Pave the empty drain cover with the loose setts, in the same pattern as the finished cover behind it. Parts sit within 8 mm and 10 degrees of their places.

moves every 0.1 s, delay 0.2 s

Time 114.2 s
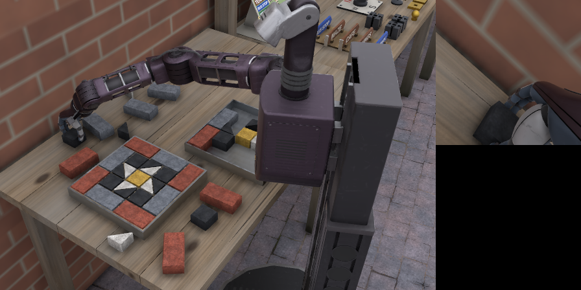C540 R393738548500600500418500557048t513509604i520570605m505570605r492534555l482533550e477680552

Rt500512499i499495500m500495499r500500498l500500498
Rt501516498i499493500m500493499l501500498
Rr500500498l501500498
Rt501516498i500492499m500491498r500500498l501500498
Rr500500498
Rr500500498l500500498
Rm499492499r500500498l500500498
R501496499
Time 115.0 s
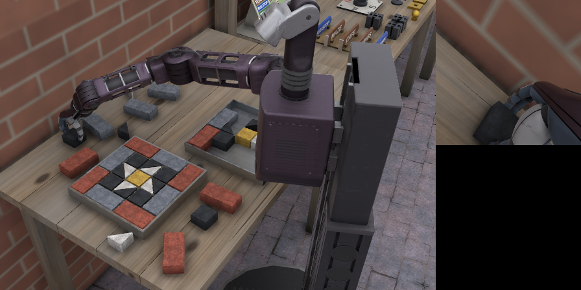C540 R393738548500600500418500557045t513511604i520568605m506568605r492534552l483533546e477680552

R501490499r500500498l500501498
R501480499
R501471498r500500498
R510467500501496500500
R527472502501489500500
R543481506500484500500
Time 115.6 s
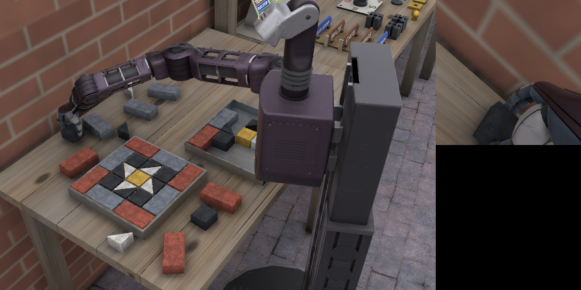C540 R393732548500600500418500557045t513511604i520568605m505568605r492534549l482534544e477677554

R553490507500481500500m500492498r500501499l500501499e542491553
R557495507500480499500e546493548
R558498506500480499500e549496543
R558499506499480499500e551497538
R559500506499480499500r499501499
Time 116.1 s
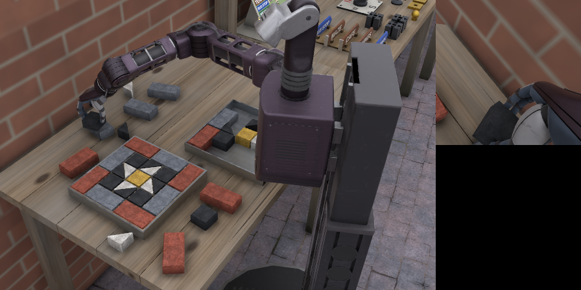C540 R413724551499600501406499534045t513510604i520568605m505568605r492535548l482535543e494672575

R558499507500480499500
R558499507500480500500
R558500507500480500500
R558499506499480499500
R558499506500480499500
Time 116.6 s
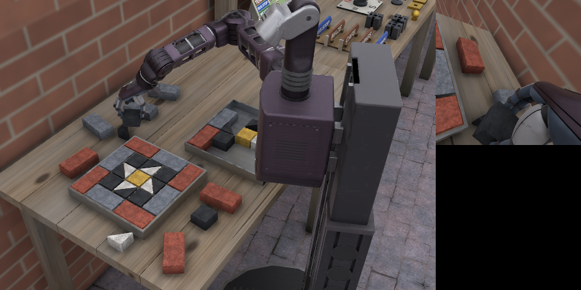C540 R441724554499600501400499501045t513510604i520568605m505568605r491536547l482535543e521671591

R558499506500480499500
R558500506500480499500
R557500507499480499500
R557500507499480500500
R557500507500480500500
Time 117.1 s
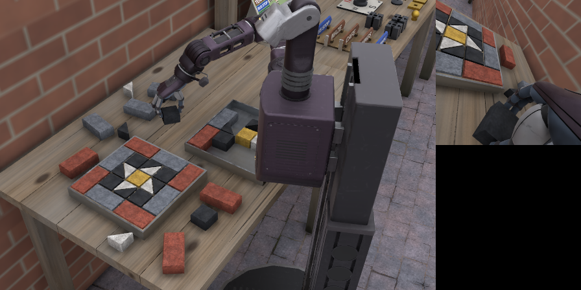C540 R469724557500600501405500468045t513510604i520568605m505568605r491536547l482535543e550670595

R557500506500480499500
R557499507500480499500e553500480
R555500507500480499500e550504475
R552501506500481500500
R545502505500484499500
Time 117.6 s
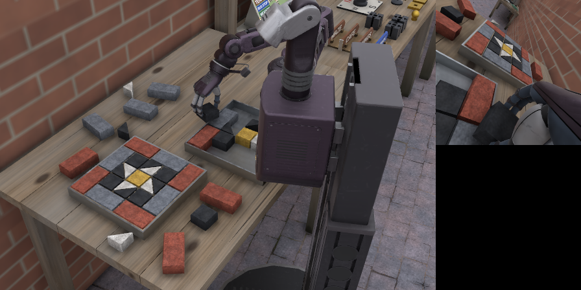C540 R498724561500600500421500438045t513510604i520568605m505568605r491536547l482535543e579668587

R537504504500487499500
R527505503499490499500
R517507502499492499500
R509506501500495499500
hold
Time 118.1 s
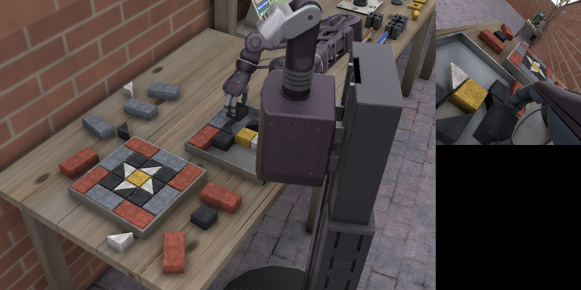C540 R519725563499600500440499420045t513510604i520568605m505568605r491536547l482535543e595669577

hold
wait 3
R498500499
R497500499
hold
hold
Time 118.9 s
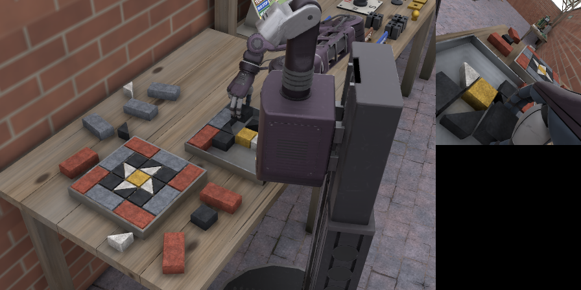C540 R521727563500600500443500418045t513510604i520568605m505568605r491536547l482535543e596669576

hold
R500502499
R500505500501501500500
R500510500
R500514499
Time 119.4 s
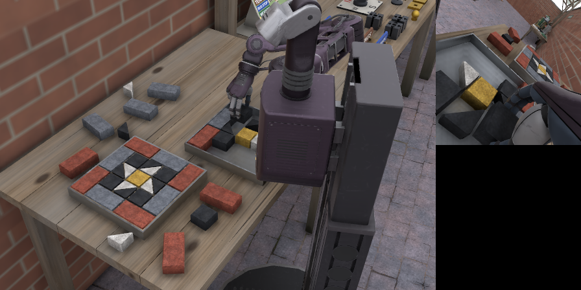C540 R521728563500600500443500418045t513510604i520568605m505568605r491536547l482535543e595669577

R499517499
R499516499e496506502
R499512499
R499508499
R500504499
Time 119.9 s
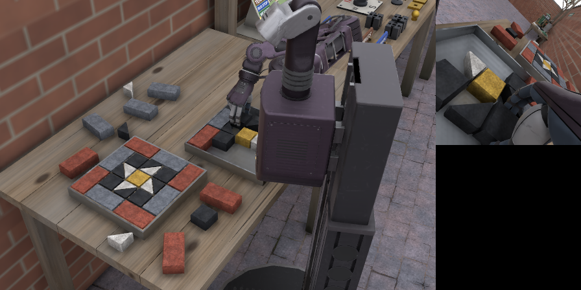C540 R521735564500600501443500418045t513510604i520568605m505568605r491536547l482535543e594670578

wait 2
Rt501512499i499494500m500494499
R499499499t500504500i500498500m500498500
Rt500499500i500501500m500501500
R499497499t500497500i500503500m500503500
R499492499t500496500i500505500m500505500
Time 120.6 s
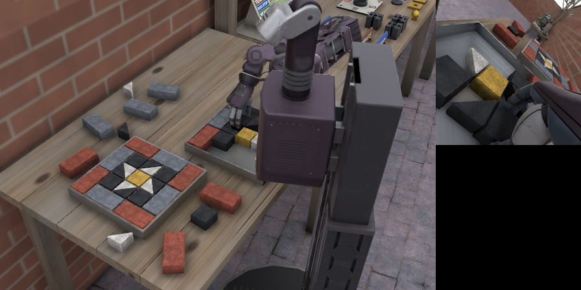C540 R521737564500600501443500418047t513509605i520569605m505569605r491536547l482535543e594671578

R498486499t500491500i500509500m500509500r500500503l500499503
R494480498500503500500t500493500i500506500m500506500r500499503
R486476497500507500500t500496500r500498506l500498505
R472479496500512500500r500500503l500500503
R459486494500516500500r500500503l500500502e475499519
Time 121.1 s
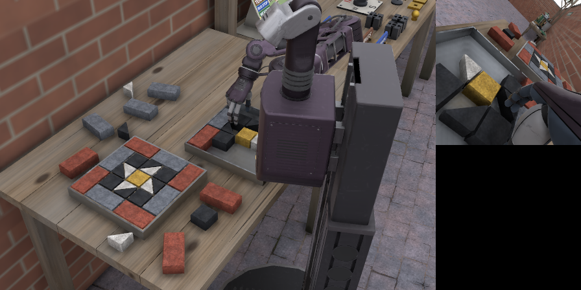C540 R519729563500600501439500421064t513501605i520577605m505577605r491534551l481534546e594669578

R449494492500519500500t500501500l501500501e464500524
R446498489500519500500r500500502l501500501e457501525
R445499486500520500500e451501524
R446499483500520501500l500500501e447502520
R447500480500520501500r500499501
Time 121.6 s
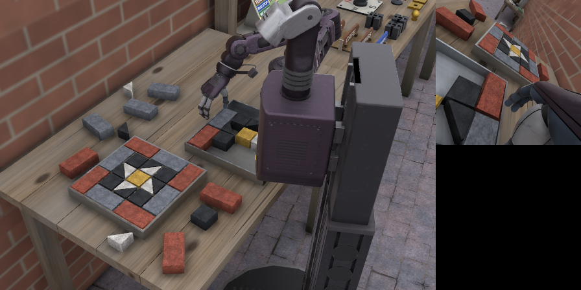C540 R495726560501600501418501443064t513501605i520577605m505577605r491535554l482533549e576669589

R448500479500520501500
R447500479500520501500
R447500478500520501500l501500501e434503504
R449500477500520501500e433501497
R449500476501520501500
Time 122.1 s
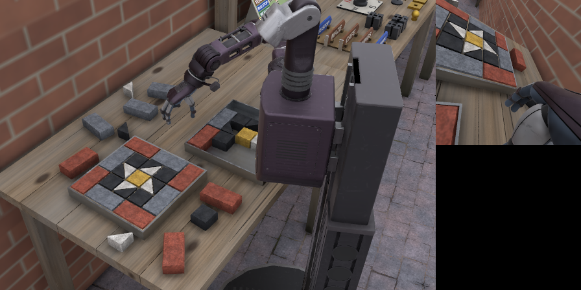C540 R472726551501600500405501470063t513501605i520577605m505577605r491534555l482533549e552671595

R449500476501521501500
R449500476501520501500
R450500476501520500500
R451500475501520500500
R451500475500520501500e445499465
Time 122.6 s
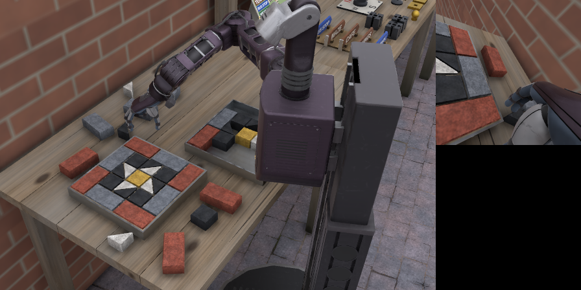C540 R446726540500600500400500504063t513501605i520577605m505577605r491534555l482533550e518672590

R451500475500520501500e448490461
R451500475501520500500e449482454
R451500475501520500500
R454502477501519501500
R459506480501517501500
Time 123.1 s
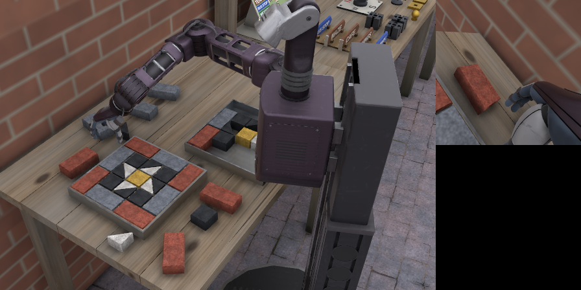C540 R421726528501600499408501538063t513501605i520577605m505577605r491534555l482533550e490670572

R466510484501515501500
R475513488501512501500
R486514492501509500500
R494512496500506500500
R499507499e494478488
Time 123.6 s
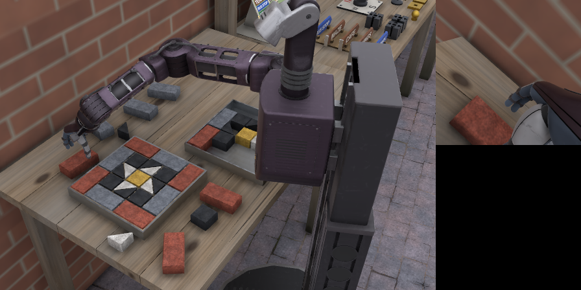C540 R403730520500600500420500561063t513501605i520577605m505577605r491534555l482533550e475673550

Re495473490
hold
hold
hold
hold
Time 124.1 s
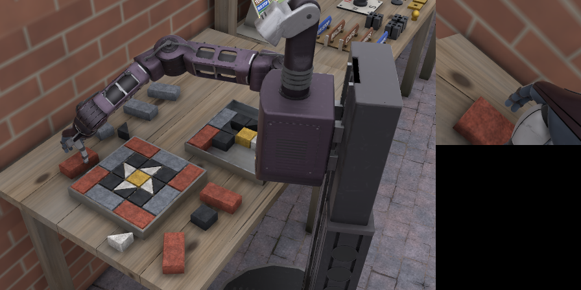C540 R402733520500600500423500564063t513501605i520577605m505577605r491534555l482533550e473668544

hold
R502499499
hold
hold
hold
R501508499t500504500i500495500m500495500
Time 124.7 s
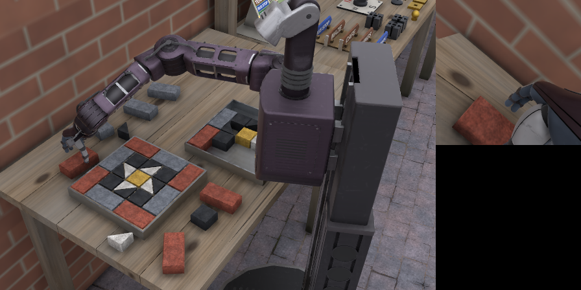C540 R402733520500600500423500564063t513501605i520577605m505577605r491534555l482533550e473668544

R501516499
R501516499t500504500i500495500m500495500
R501508499t500504500i500495500m500495500
R501502499t500504500i500495500m500495500
Rt500504500i500495500m500495500
Rt500504500i500501500m500500499
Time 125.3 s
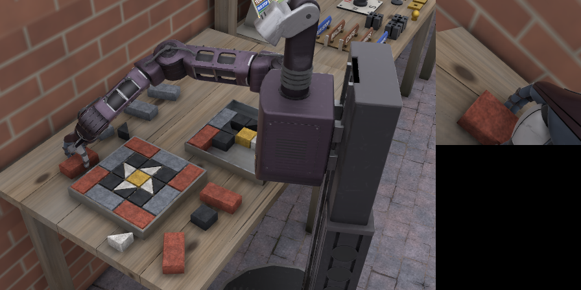C540 R402738520500600500423500564053t513506605i520571605m505571605r491534555l482533550e473671544

Rt500504500i500501500m500501500
Ri500497500m500497500
Rt500509499i499492499m500492499r500500498l500500498
Rt501516498i499489499m500489498
Rt501517498r500500497
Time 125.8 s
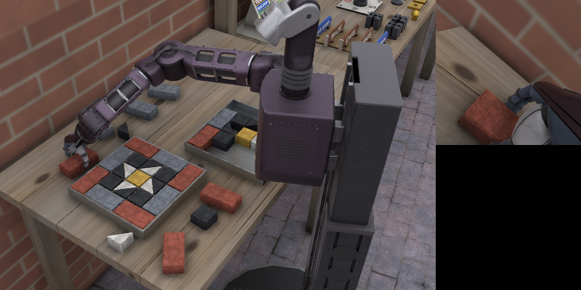C540 R402738520500600500423500564047t513510605i520570605m505570605r491534555l482533550e473671544

Rt501518497i499489499m499489498l501500498
Rr500500498
Rr500500498l501500498
R501496499m500490498r500500498l500500498
R501490499
R501479499t501519497r500500498l500500498
R501468499
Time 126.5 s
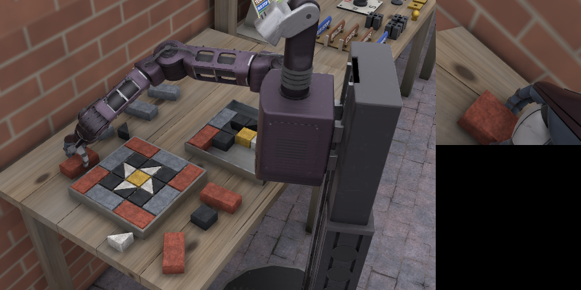C540 R402738520500600500423500563045t513510605i520568605m505567605r492533551l482533546e473671544

R510465504501495501500e508472516
R526471512500489501500e517471534
R542481521500483500500r500501499l500501499e528475550
R550489525500481499500e535485555
R553496526500479499500
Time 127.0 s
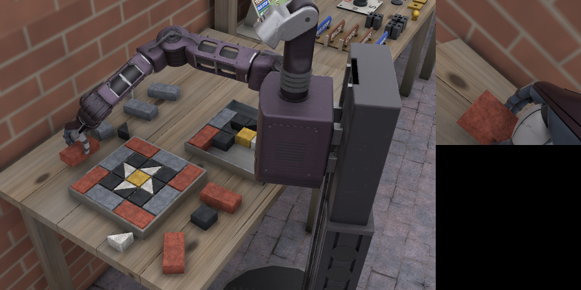C540 R406726522499600500419499558045t513510605i520567605m505567605r492533549l482533544e476662551

R553499525500479499500
R554499525500479500500r500501499l500501499
R555498526500479500500
R554499526500479499500
R554498526500479499500
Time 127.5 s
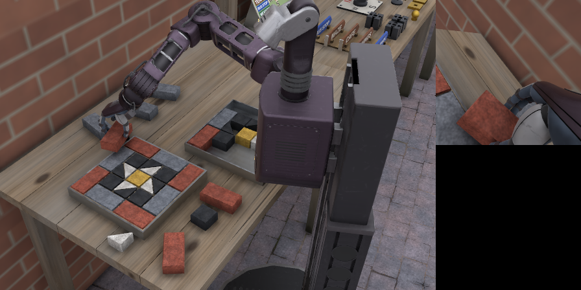C540 R432724534499600500404499527045t513510605i520567605m505567605r492534548l482535543e497658577

R554499525500479499500t500519497r499501500
R554499525500479500500
R554499525500479500500
R554499525500479500500
R553499525500479499500
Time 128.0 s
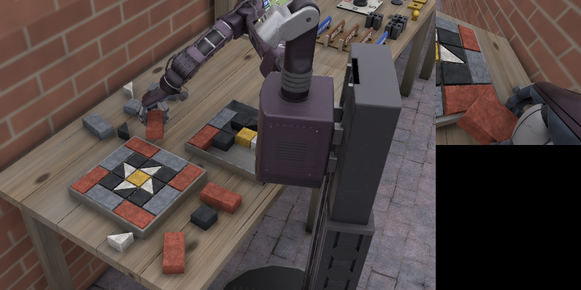C540 R458724547500600500400500492045t513510605i520567605m505567605r491536547l482535542e531664593

R553499525500479499500
R553499526500479499500
R553499526500479500500
R553499526500479500500
R553498526500479500500
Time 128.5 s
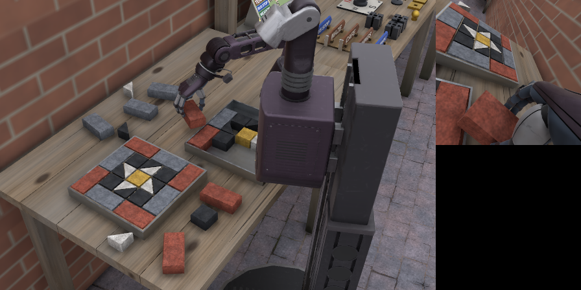C540 R485724560500600500410500457045t512510605i520567605m505567605r491536547l481535542e569678591

R551499525500479499500
R547500523500480499500e530492483
R542502520500483499500e522479488
R536503517500486499500e516473492
R526504513501489499500e508479496
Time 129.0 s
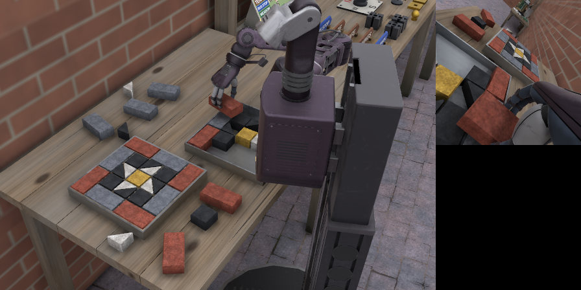C540 R511724572499600499430499429045t512510605i520567605m505567605r491536547l481535542e590683579

R516506508501492499500e503485499
R507505504
R502503501500498499500
hold
Rt502519497i500491499
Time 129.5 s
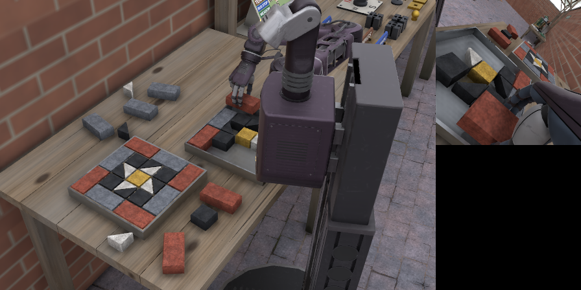C540 R523727578499600500443499418045t512510605i520567605m505567605r491536547l481535542e595674576

hold
hold
R499498499
R498498499
R497498499
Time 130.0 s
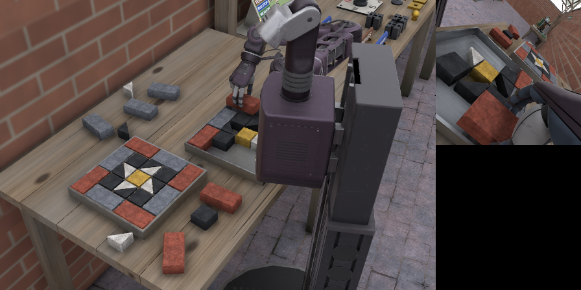C540 R523727578500600499444499417045t513510605i520567605m505567605r491536547l481535542e595674577

hold
hold
hold
R500501499
R499504499501500500500e500493501
R499509499e497489503
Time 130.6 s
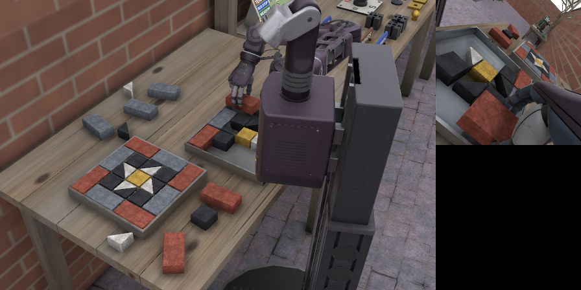C540 R523727578500600500444499417045t513510605i520567605m505567605r491536547l481535542e595674577

R499512499
R499512499
R499509499
R500505499
hold
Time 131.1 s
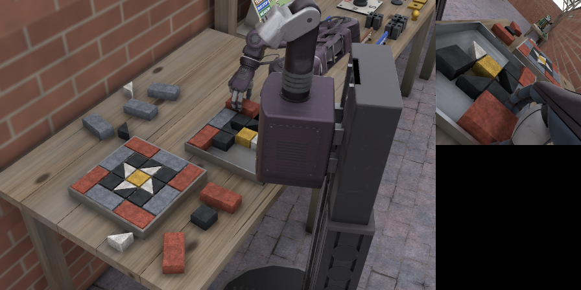C540 R523732578500600500444500417045t513510605i520567605m505567605r491536547l481535542e593671578

hold
R499500499t501515498i499493499m500493498
R499499499t500505500i500498500m500498500
Rt500499500i500501500m500501500
R499497499t500497500i500503500m500503500
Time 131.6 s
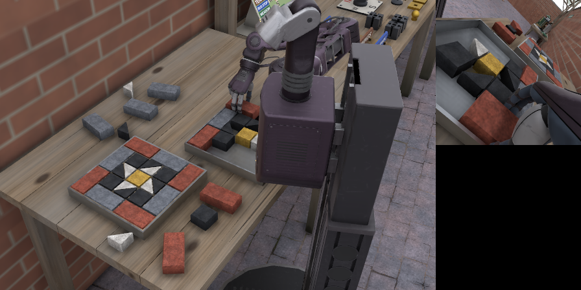C540 R523734578500600500444500417045t513510605i520567605m505568605r491536547l481535542e593672578

R499492499t500495500i500505500m500505500
R496487498500501500500t500492500i500509500m500509500r500500503l500499503
R486484497r500499503l501497503
R475484495500502499500r500498506l500499504
R462488494500502499500l501498503
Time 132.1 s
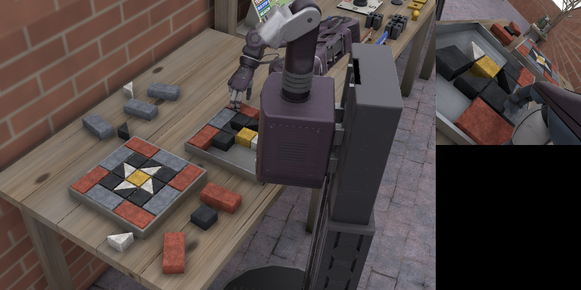C540 R522730578499600500443500418060t513503605i520575605m506575606r491535549l481535544e593671578

R452493492500503500500r500500503
R445496491500503500500r500500502l501499502
R443498490500503500500
R441499489500503501500r500500502
R441500489500503501500l500501501
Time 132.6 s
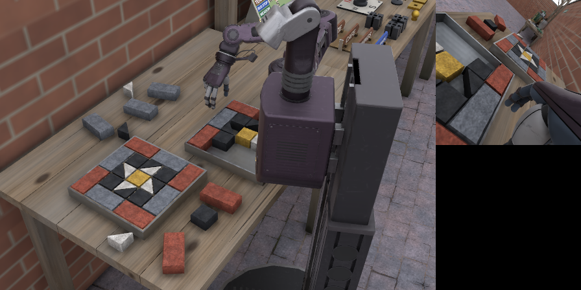C540 R500726575501600500440500420064t513501605i520577605m505577605r491534554l482532548e579670587

R442500490500503501500
R442500490501504501500
R443500490501504501500
R442500490500503501500e444500499
R442499490500503500500e444499495
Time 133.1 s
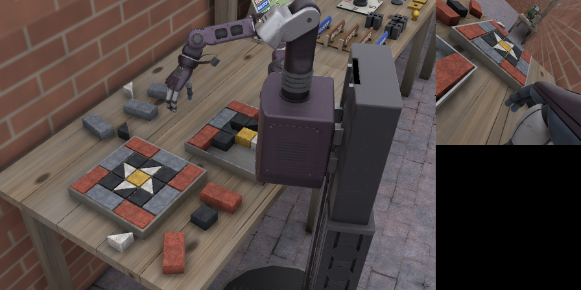C540 R471726571500600500436500423064t513501605i520577605m505577605r491534556l482533550e552671595

R441499490501503500500e443499490
R443500490501503501500e447500487
R443500491500504501500
R443499491501504501500
R444500491501503501500
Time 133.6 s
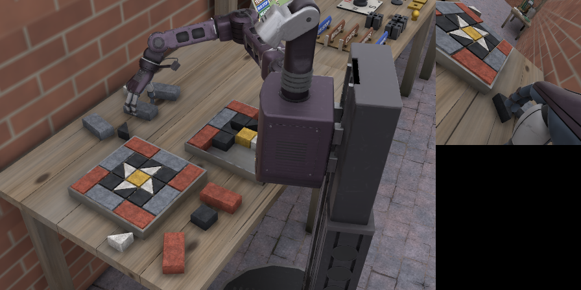C540 R442726566500600500432500427064t513501605i520577605m505577605r491534556l482533550e523671592

R447502491501503501500
R451505492500503501500
R460509494
R471513496501502501500
R483514498
